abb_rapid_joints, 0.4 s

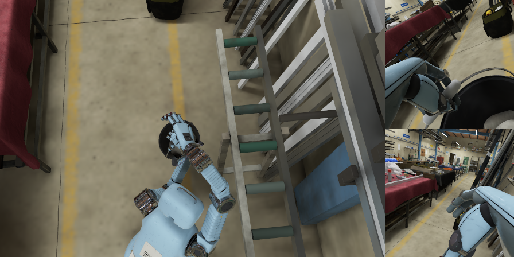R joints 170 28 -30 49 -86 89 -135, 443 213 1222, -30 45 -84, 63 76 18, 108, tips 16 23 126, 25 155 127, 7 155 127, -11 156 122, -28 156 103. L joints 53 5 19 110 -50 -96 53, 642 372 509, 12 5 -99, -23 -97 -8, 0, tips 17 -84 124, 25 -91 127, 6 -91 126, -11 -95 122, -28 -94 106. Torso joints 19. Camera 86 -255 2686, 28 25 -93, 64 -77 -2
T_ROB_R: MoveAbsJ [169.6,27.5,-30.0,48.7,-86.2,88.7,-135.0], vmax, fine, tool0;
T_ROB_R: g_MoveTo 108.0;
T_ROB_R: Set_thumb [16.1,22.8,126.3];
T_ROB_R: Set_index [24.9,155.2,127.3];
T_ROB_R: Set_middle [6.5,155.1,127.3];
T_ROB_R: Set_ring [-11.4,155.8,122.5];
T_ROB_R: Set_little [-28.0,155.9,103.0];
T_ROB_L: MoveAbsJ [52.7,5.1,18.5,109.6,-50.3,-95.9,53.4], vmax, fine, tool0;
T_ROB_L: g_MoveTo 0.0;
T_ROB_L: Set_thumb [16.6,-83.8,123.6];
T_ROB_L: Set_index [24.8,-91.1,126.6];
T_ROB_L: Set_middle [6.4,-90.7,125.8];
T_ROB_L: Set_ring [-11.3,-95.0,121.8];
T_ROB_L: Set_little [-27.6,-94.2,105.7];
Set_torso [19.1];

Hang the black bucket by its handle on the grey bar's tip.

T_ROB_L: MoveAbsJ [46.6,13.5,12.9,115.3,-40.5,-91.9,48.7], vmax, fine, tool0;
T_ROB_L: Set_thumb [17.9,-95.3,117.9];
T_ROB_L: Set_index [22.1,-80.6,122.5];
T_ROB_L: Set_middle [6.1,-87.3,124.2];
T_ROB_L: Set_ring [-11.3,-93.1,121.8];
T_ROB_L: Set_little [-27.0,-92.9,105.7];
